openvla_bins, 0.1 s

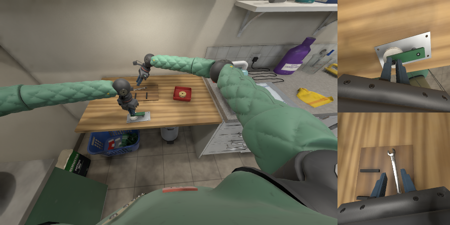R -252 -244 921, -57 64 51, -28 -74 61, 35. L -240 1 739, 0 62 78, 94 27 -22, 12. Base. Camera 627, 0 -64 -77

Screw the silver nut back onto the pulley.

128 128 128 128 128 128 81 128 128 128 128 154 159 0 128 128 128
